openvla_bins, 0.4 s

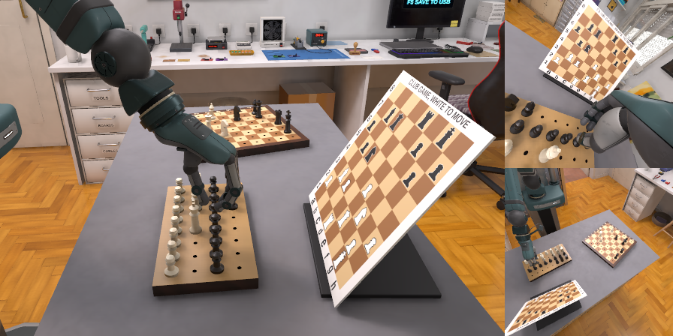R -60 47 605, 0 89 46, 96 14 -26, 12, tips 15 33 124, 24 60 125, 6 61 125. Camera 1274, 0 -89 -46

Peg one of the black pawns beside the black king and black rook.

128 144 138 128 128 128 33 128 128 128 128 128 128 128 128 128
